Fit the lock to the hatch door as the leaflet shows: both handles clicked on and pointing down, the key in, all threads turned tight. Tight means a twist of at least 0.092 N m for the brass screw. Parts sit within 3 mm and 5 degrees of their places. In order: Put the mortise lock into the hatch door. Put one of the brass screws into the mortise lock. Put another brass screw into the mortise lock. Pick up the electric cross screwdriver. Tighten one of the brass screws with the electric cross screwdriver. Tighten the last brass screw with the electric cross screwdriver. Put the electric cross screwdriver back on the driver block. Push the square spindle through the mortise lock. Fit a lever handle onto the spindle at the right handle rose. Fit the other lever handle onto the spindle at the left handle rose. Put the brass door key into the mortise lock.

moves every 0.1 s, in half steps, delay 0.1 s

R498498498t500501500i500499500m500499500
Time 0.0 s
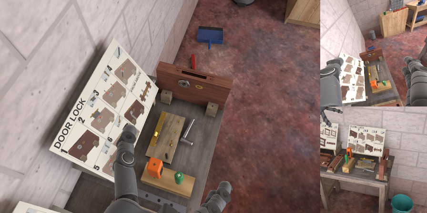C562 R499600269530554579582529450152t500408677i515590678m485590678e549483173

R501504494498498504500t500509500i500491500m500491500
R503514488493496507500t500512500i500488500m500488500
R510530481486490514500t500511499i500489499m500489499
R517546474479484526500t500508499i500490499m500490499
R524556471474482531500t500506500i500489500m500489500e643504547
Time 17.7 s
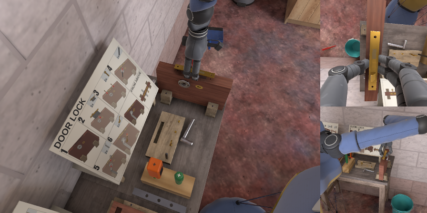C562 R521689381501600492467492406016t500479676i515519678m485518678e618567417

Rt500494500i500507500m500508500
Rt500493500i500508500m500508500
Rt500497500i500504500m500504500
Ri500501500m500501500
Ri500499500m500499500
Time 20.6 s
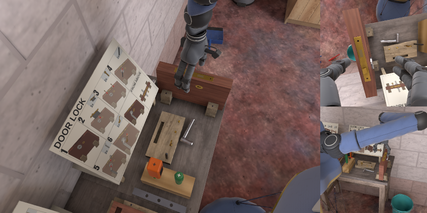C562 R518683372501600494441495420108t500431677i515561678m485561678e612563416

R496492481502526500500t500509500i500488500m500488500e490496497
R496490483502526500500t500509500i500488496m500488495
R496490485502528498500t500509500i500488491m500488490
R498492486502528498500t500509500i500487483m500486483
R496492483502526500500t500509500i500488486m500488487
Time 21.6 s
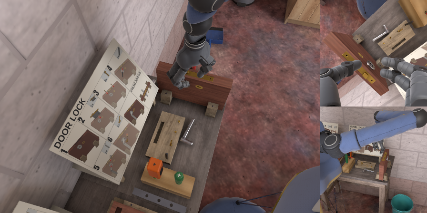C562 R516680365500600497410499457041t500461665i515525660m485525660e606561415

R496508483502520500500t500507498i500496500m500496500
R494518485502514500500t500505500m500498500
R492526485502508500500t500504500
R492534483500506500500t500507500
R490536483500504500500t500507500e475520503
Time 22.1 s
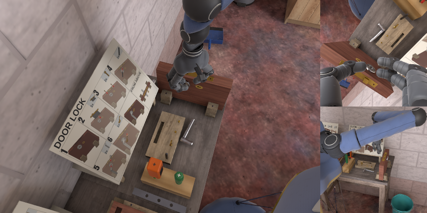C562 R514684361500600499404500472022t500473659i515517660m485517660e601562415

R490538483t500506500e475520503
R490538485502502500500t500501499i500499499m500499499e475522503
R492538483500504500500t500504497i500496498m500496498e477528503
R492538483500504502500t500502499i500499499m500499499e481528504
R492538485t500504498i500497499m500497499
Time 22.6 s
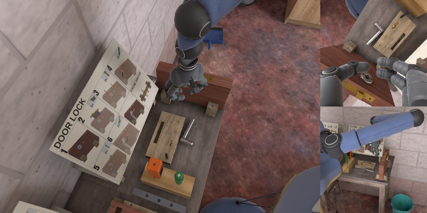C562 R511696357501600499403501476012t500481657i515515659m485515659e590569415

R490538485502502502500t500500501i500502501m500502501
R490538483500504500500
R490538483500504500500
R492540485
R492538485502502502500e480524500
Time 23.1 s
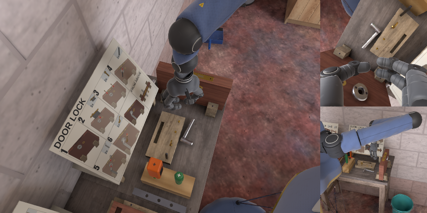C562 R509707354501600499402500479012t500482658i515516660m485517660e583576415

R494540485
R491544487500504500500
R493552489
R497558492
R498556496e490538503
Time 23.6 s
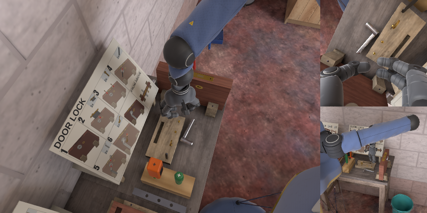C562 R507721351501600500402501481013t500481658i515517660m485517660e575585415

R500552496
R502538496
R500520496
R500506498
hold
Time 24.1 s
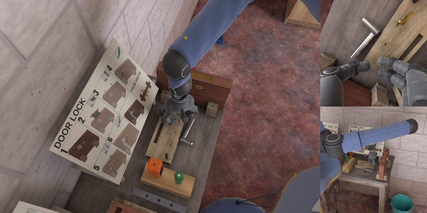C562 R507732351501600500402501481013t500481658i515517660m485517660e573591415

hold
hold
R500500496
R500504496
R500508496
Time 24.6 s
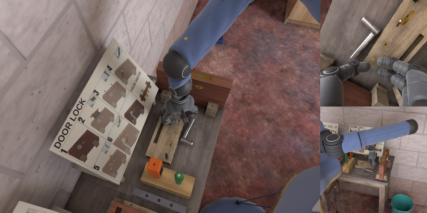C562 R507732351500600500402500481013t500481658i515517660m485517660e573592415

R500512496
R500514496
R500514498
R500508498
R500502498
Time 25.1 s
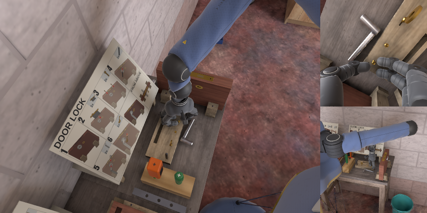C562 R507737350500600500402500481013t500481658i515517660m485517660e572595415

R500500496
Rt500505500i500496500m500495500
hold
Ri500496500m500495500
Rt500503500i500496500m500495500
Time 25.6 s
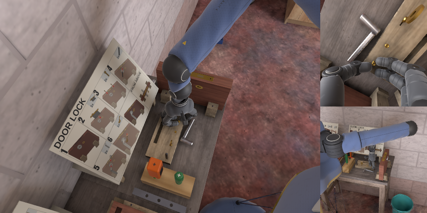C562 R507737350500600500402500481004t500486658i515513660m485512660e572595415

Rt500503500i500496500m500495500
Rt500500501i500500501m500495500
Rt500500499i500500499m500500499
Ri500499499
Rt500503499i500497499m500500499
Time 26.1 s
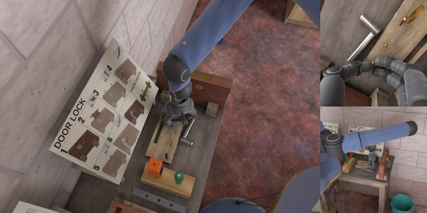C562 R507737350500600500402500481001t500487658i515512660m485508659e572595415

hold
hold
Rt500501499
Ri500497498
R500496498
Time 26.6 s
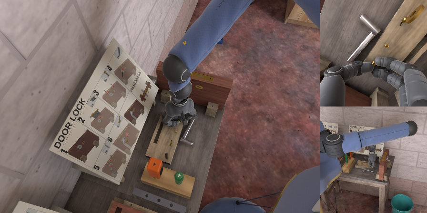C562 R507737350500600500402500481000t500488658i515512660m485508659e572595415

R500492498
R500484498e504486500
R500472498
R500456498
R500438502
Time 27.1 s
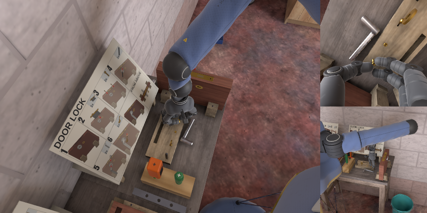C562 R507731350500600500402500481000t500488658i515511660m485508659e574591415

R497422510
R496412520e534444502
R497410530e540438501
R493410539e546444501
R493410545e548452502
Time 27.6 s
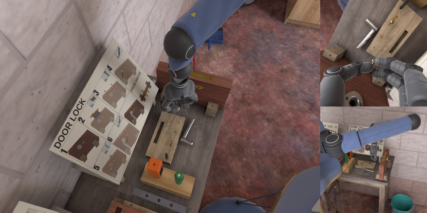C562 R506709358500600500402500481000t500488658i515511660m485508659e583576415

R492412547e546452499
R496418550
R495420556
R495432560
R495450558
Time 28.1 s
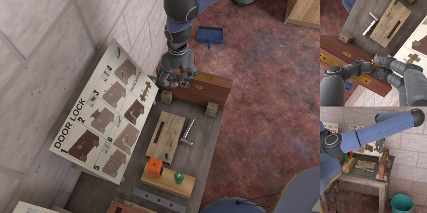C562 R504687373500600499402500481000t500488658i515511660m485508659e596565415

R496474550e522490501
R498496536502500500500
R500508520
R501512508
R502508500
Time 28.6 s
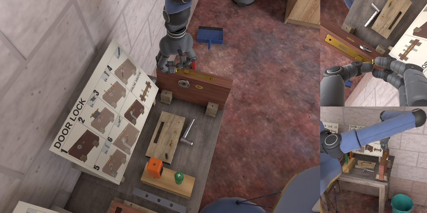C562 R504686382500600500402500481000t500488658i515511660m485508659e600564415

hold
hold
hold
R501500506
R504504515
R506506517
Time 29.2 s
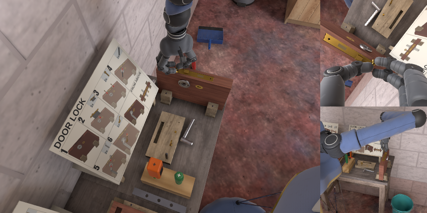C562 R504687384500600500402500481000t500488658i515511660m485508659e601565416

R506504515
R505504511
R503504506
R502504502
R500502500
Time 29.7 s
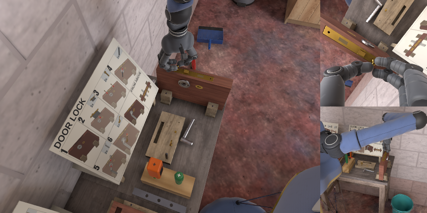C562 R505689388500600500402500481000t500488658i515511660m485508659e602567416

R500500498
hold
hold
R500500496
R500502496
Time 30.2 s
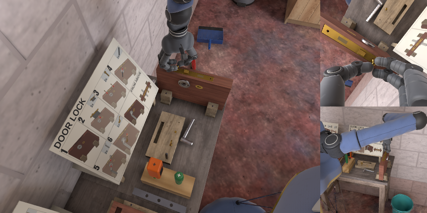C562 R505690388500600500402500481000t500488658i515511660m485508659e602567416

R500504496
R500504496
R500504496
R500504496
hold
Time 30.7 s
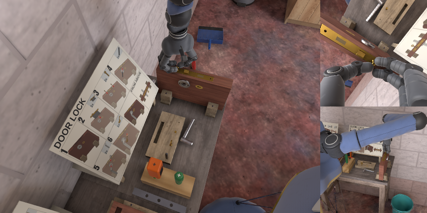C562 R505692388500600500402500481000t500488658i515511660m485508659e602568416

hold
hold
R500500498
R500504498t500501500i500498499e498500500
Ri500499500
R500498496t500499500i500501500m500501500
